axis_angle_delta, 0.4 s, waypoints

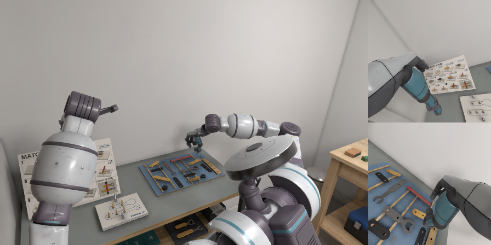R 740 -311 116, 4 0 -100, 99 -12 4, 18, tips 24 32 133, 25 85 135, 9 54 93. L 659 397 449, 24 -8 -97, -97 -4 -24, 119, tips 22 14 152, 30 -130 154, 6 -130 154. Base. Camera -164 690 884, 64 -65 -40, -70 -71 3

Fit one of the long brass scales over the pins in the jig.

right position: 0.1 -1.0 -11.1; rotation: -0.04 0.39 0.92 1.7; gripper: 1.8; thumb: 0.0 0.0 0.0; index: 0.0 0.0 0.0; middle: 0.0 0.0 0.0
left position: 0.0 0.0 0.0
base: 0.0 0.0 0.0
